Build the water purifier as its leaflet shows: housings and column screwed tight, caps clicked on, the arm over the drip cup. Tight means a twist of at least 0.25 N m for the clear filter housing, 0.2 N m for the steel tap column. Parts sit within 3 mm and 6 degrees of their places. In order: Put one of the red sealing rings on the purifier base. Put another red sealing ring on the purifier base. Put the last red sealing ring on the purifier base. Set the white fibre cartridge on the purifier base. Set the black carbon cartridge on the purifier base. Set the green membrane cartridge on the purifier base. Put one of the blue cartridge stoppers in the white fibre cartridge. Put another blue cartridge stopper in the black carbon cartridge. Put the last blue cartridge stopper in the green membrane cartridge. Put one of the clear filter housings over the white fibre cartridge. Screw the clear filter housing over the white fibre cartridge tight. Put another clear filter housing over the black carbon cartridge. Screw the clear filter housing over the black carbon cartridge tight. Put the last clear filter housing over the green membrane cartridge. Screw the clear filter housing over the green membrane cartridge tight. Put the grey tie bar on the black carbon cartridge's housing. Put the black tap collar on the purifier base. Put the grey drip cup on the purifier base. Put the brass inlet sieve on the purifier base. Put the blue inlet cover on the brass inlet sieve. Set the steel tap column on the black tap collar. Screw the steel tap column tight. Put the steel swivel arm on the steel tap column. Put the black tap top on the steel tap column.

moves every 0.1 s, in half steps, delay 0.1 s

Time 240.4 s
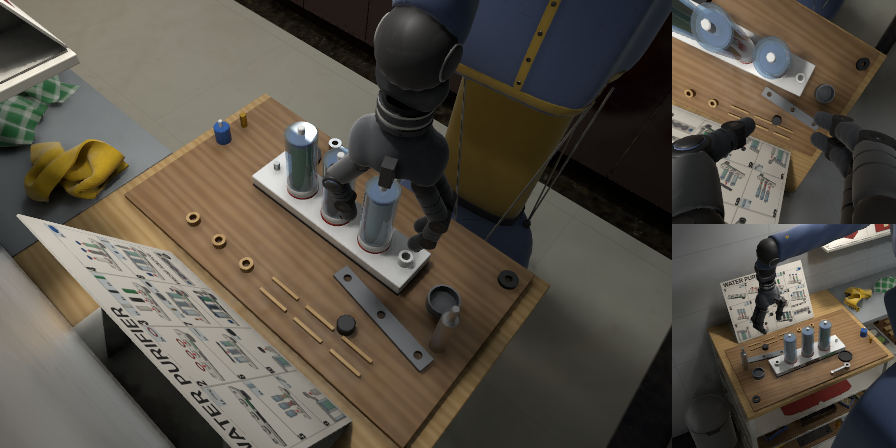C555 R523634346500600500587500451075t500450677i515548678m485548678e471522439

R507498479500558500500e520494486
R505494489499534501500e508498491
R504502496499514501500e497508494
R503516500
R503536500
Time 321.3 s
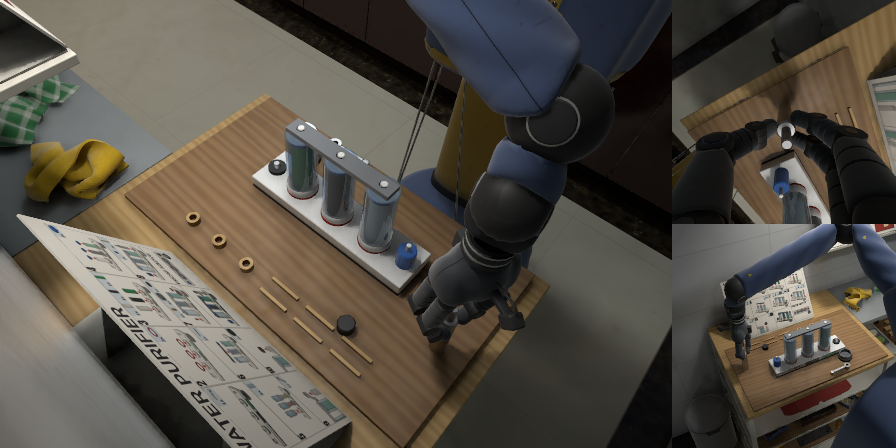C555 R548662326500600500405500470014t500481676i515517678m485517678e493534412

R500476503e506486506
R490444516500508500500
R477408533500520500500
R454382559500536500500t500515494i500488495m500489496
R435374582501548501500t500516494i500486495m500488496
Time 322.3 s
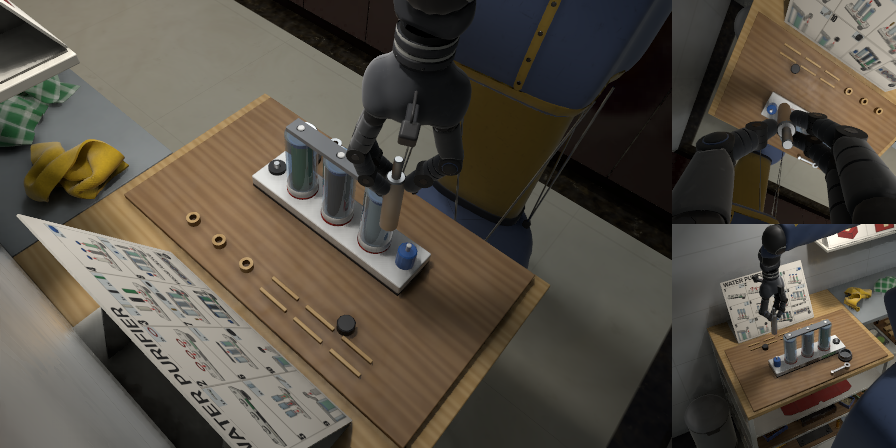C555 R521615359500600499407501536013t500481676i515517678m485517678e469510455

R422478597503560500500e468464611
R424492599503560500500e468472608
R424496599503558500500e458494604
R422496597503558500500e448514600
R422498597503558500500e447524601
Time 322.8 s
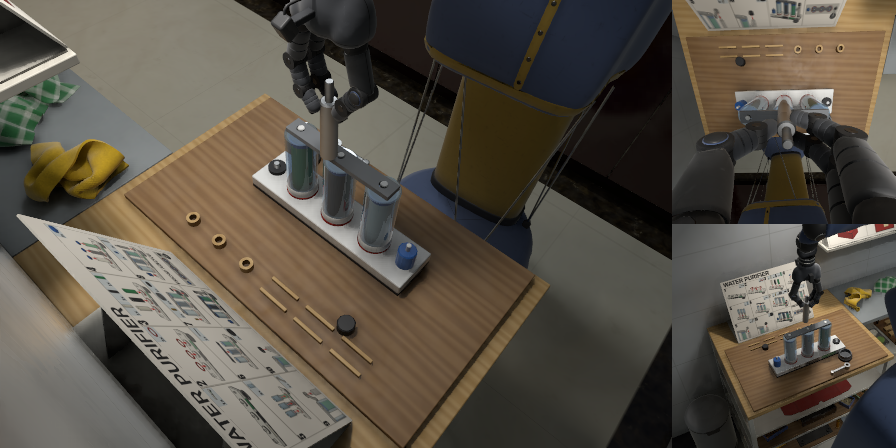C555 R500613385501600499440501580013t500481676i515517678m485517678e457505486

R424496596501556501500e452526601
R428500595503554503500e458526598
R441520579503546500500e470522580
R456546557503536500500e473528554
R477580533503522503500e466544515
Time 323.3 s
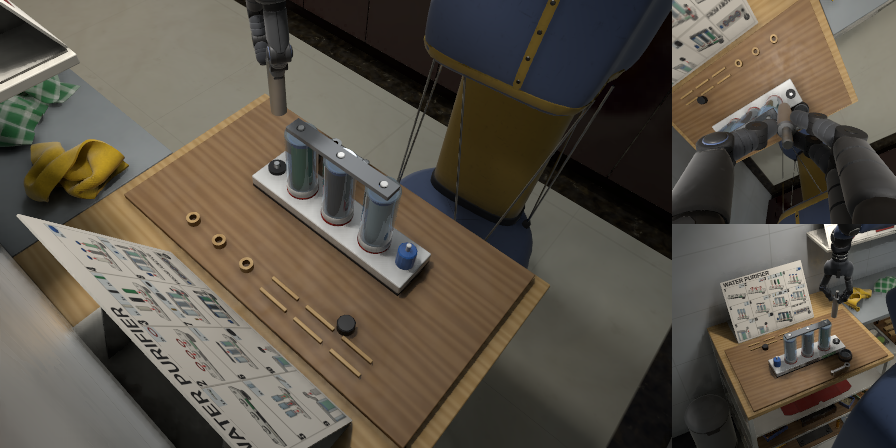C555 R481618408501600499482501598013t500481676i515517678m485517678e447512510

R492604511e463554484
R500610503e466554472
R503600503500500500500e470550476
R506568503e479538485
R503534503e487524493
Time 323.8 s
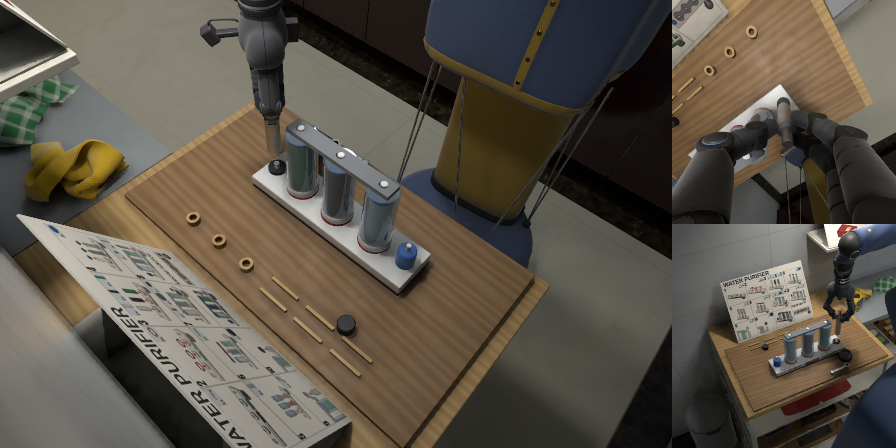C555 R480645409500600501486499599013t500481676i515517678m485517678e440524504

R504514501
R504508501
R503506500
hold
R503498500
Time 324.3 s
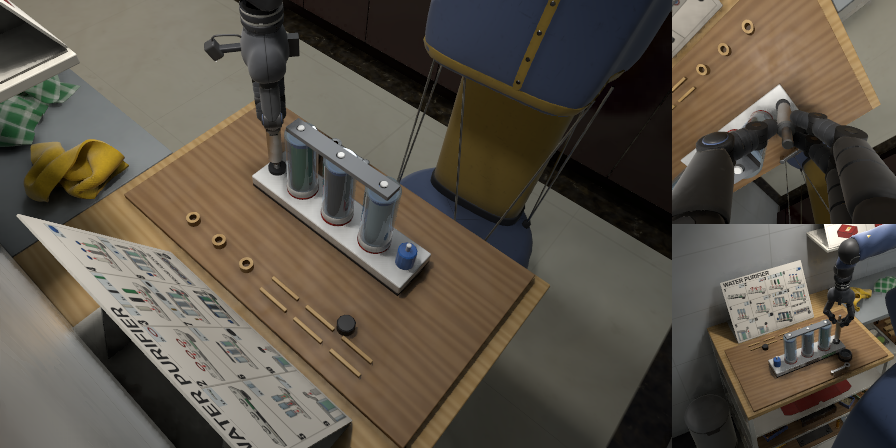C555 R480648409500600500485500599013t500481676i515517678m485517678e439526503

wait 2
R504498499
R504500496501500501500
R506500494504500501500
R506500494504500501500
R506500497504500501500
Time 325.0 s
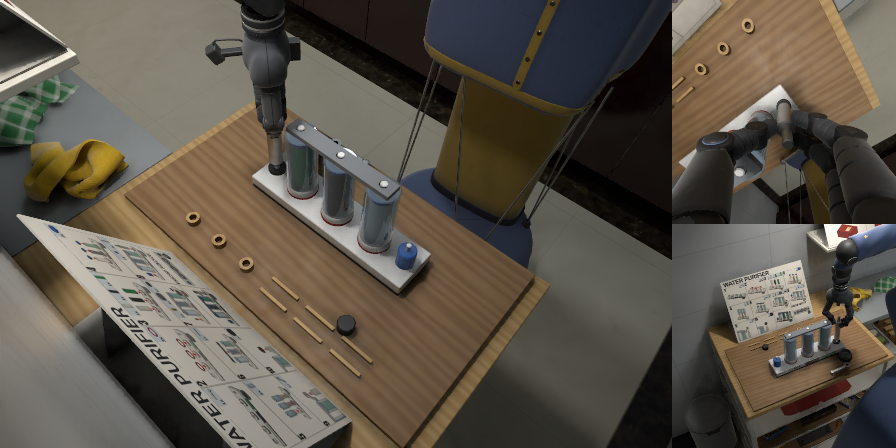C555 R480649408500600503485497599013t500481676i515517678m485517678e439526500

R504502499
R503506500
R503506500
R503506500
R503506500
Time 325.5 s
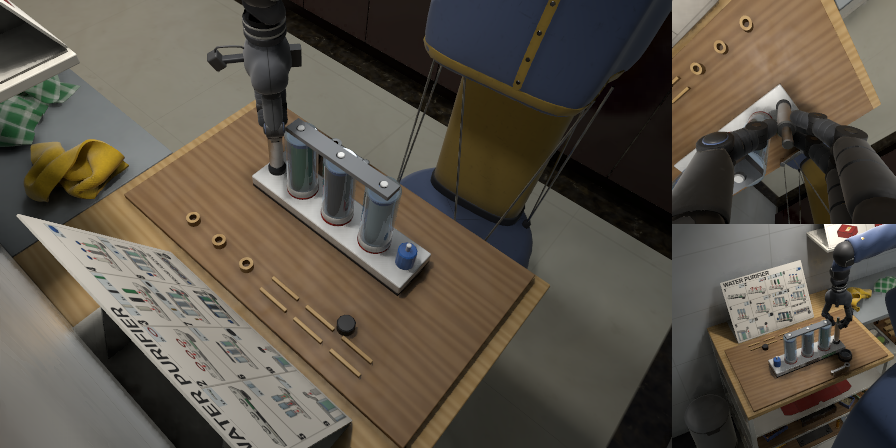C555 R481651408499600504485496599013t500481676i515517678m485517678e439526498

R504504501
R503496500t500516494i500484494m500485494
hold
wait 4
R503498500500528500500
R501498499500556500500
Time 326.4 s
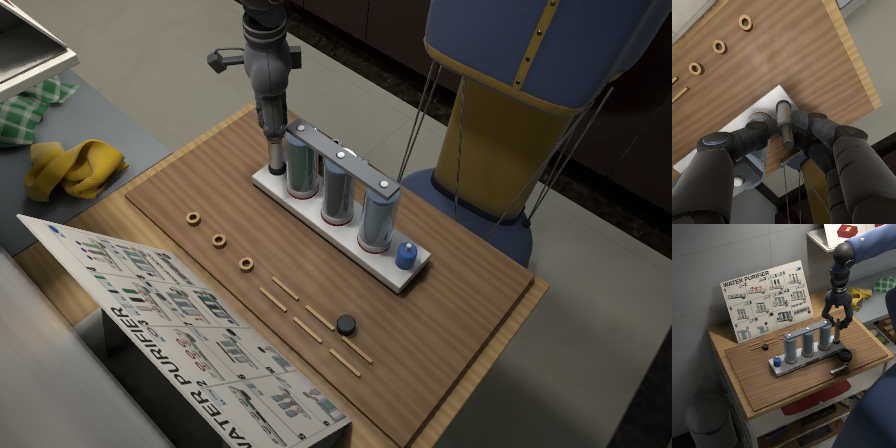C555 R480652408499600504488496599013t500481676i515517678m485517678e439527498

R501498499500566500500e490516507
R501498501500566500500
R501498501500568500500
R501498501500568500500e489516509
R501498501500566500500
